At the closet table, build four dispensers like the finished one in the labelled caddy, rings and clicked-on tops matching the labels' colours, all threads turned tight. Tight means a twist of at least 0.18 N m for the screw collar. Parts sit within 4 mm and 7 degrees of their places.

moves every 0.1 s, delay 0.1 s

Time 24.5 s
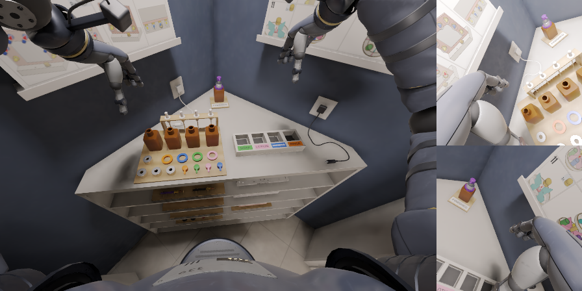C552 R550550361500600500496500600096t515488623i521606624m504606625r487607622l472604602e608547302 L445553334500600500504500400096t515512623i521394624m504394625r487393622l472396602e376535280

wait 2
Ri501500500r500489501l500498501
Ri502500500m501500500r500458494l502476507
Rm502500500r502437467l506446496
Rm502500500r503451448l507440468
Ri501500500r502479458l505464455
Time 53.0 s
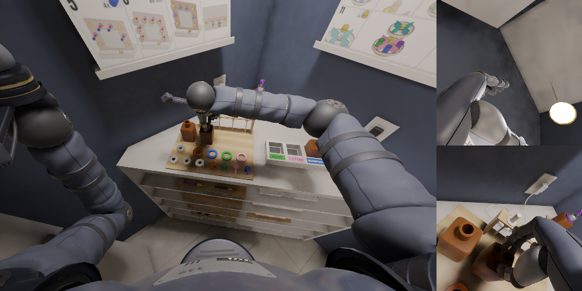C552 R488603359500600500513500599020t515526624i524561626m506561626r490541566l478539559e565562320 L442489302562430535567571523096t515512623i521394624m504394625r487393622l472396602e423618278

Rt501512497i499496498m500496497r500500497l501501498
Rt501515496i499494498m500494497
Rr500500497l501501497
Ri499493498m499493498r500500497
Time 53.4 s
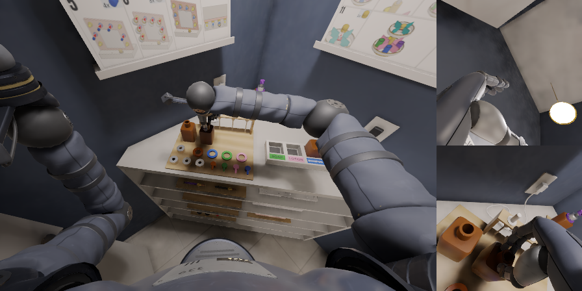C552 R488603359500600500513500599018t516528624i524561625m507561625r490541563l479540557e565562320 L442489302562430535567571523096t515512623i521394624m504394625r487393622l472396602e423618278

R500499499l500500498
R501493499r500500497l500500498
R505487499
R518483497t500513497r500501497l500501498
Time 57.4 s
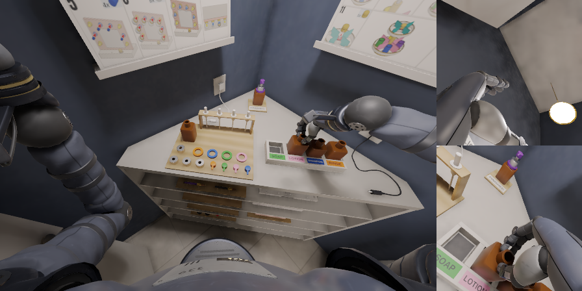C552 R576601340501600501502499600017t516528624i524561625m506561625r490542556l478542551e635555260 L442489302562430535567571523096t515512623i521394624m504394625r487393622l472396602e423618278

R500505500
R500505500
R500504499
R500502499
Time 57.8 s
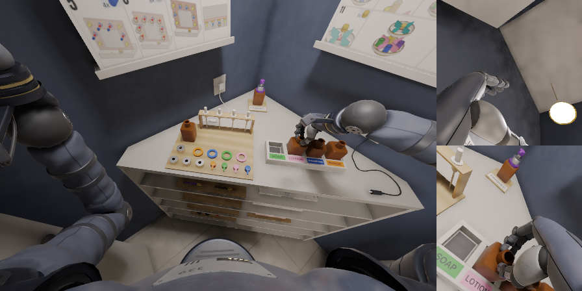C552 R575603340501600501502498600017t516528624i524561625m506561625r490542556l478542551e635555260 L442489302562430535567571523096t515512623i521394624m504394625r487393622l472396602e423618278

hold
hold
R500501500t499508498i499496499m500496498
Rt500501500i500499500m500499500
R500501500t500499500i500501500m500501500
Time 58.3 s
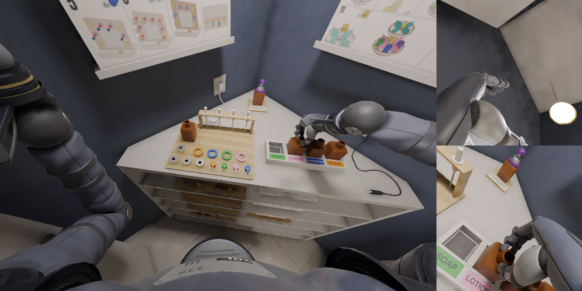C552 R576603340501600502502498600018t515528624i524561625m506561625r490542556l478542551e635555260 L442489302562430535567571523096t515512623i521394624m504394625r487393622l472396602e423618278

Rt500498500i500502500m500502500
Rt500497500i500504500m500504500
R500501500t500494500i500508500m500509500r500499502l500499501
Rt500493500i500510500m500510500r500497503l501497503
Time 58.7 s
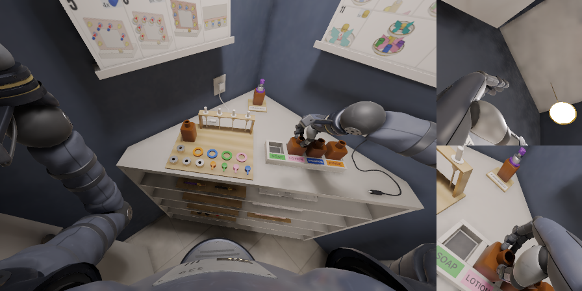C552 R576604340501600501502499600027t515524624i524566625m506566626r490542556l478542551e635555260 L442489302562430535567571523096t515512623i521394624m504394625r487393622l472396602e423618278

Rt500496500r500499506l500499504
Rt500499500r500499504l501498504
R500498500i499501500l501499505
R500492500r500501504
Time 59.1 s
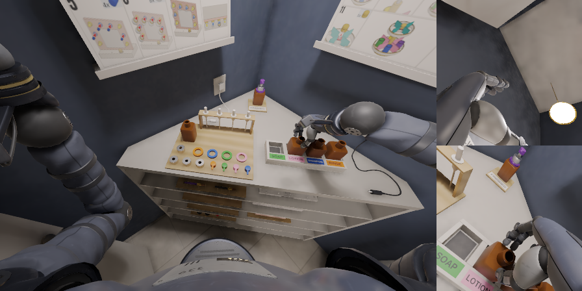C552 R576603340501600501502499600038t515520624i524573625m506573626r490540562l479539556e635555260 L442489302562430535567571523096t515512623i521394624m504394625r487393622l472396602e423618278

R499484500r500501504l500500503
R493479501
R484477503t500499500i500501500m500502500l500500501
R469482506
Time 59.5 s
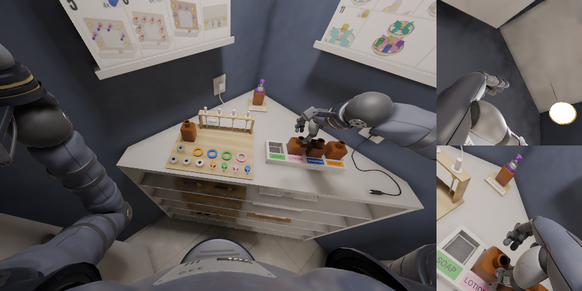C552 R572595341501600502502498600038t515520624i523573625m506574626r490541565l479539559e634555263 L442489302562430535567571523096t515512623i521394624m504394625r487393622l472396602e422618278

R456488509i500501500r500499501e482503546
R448495511t500499500
R447497512
R447499511
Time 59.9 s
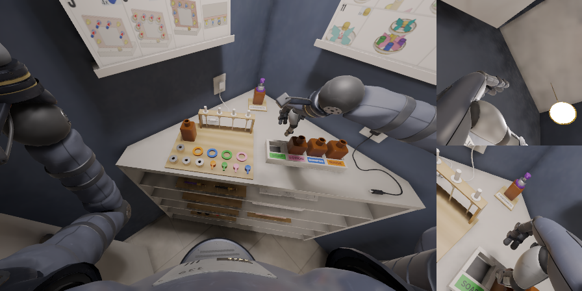C552 R552591345501600501502499600041t515519624i523574625m506575626r491540566l479539559e624556284 L442488302562430535567571523096t515512623i521394624m504394625r487393622l472396602e422617279

R447501510
R447501510
R447501510500500501500
R447501510
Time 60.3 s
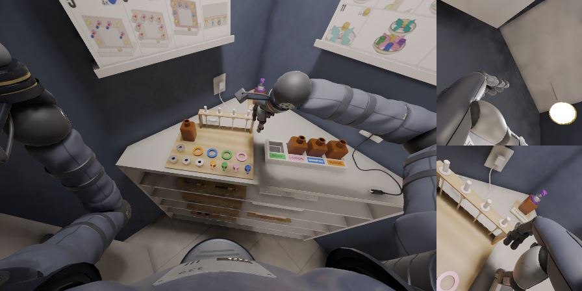C552 R529591349500600501502499600041t515519624i523574625m506575626r491540566l479539559e606557303 L442488302562430535567571523096t515512623i521394624m504394625r487393622l472396602e422617279

R447501510
R447500510500500500500
R447500510
R447500511500500500500
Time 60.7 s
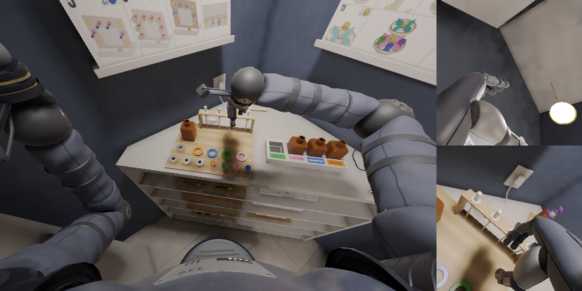C552 R507592354501600500502500600041t515519624i523574625m506575626r491540566l479539559e585557315 L442488302562430535567571523096t515512623i521394624m504394625r487393622l472396602e422617279

R447501511
R448501510500500501500
R448501510
R450501510
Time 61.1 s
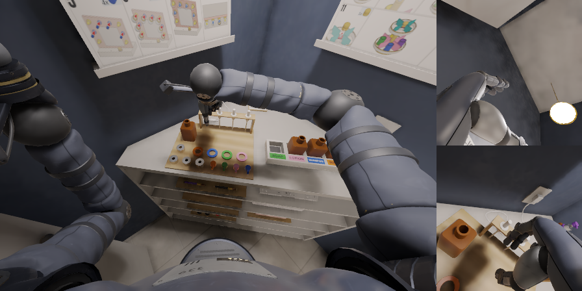C552 R484592359500600500502500600041t515519624i523574625m506575626r491540566l479539559e563555321 L442488302562430535567571523096t515512623i521394624m504394625r487393622l472396602e422617279

R454503509e452500501
R466506506e464503499
R480507503e480505498
R493505502e492503499 Le499500500
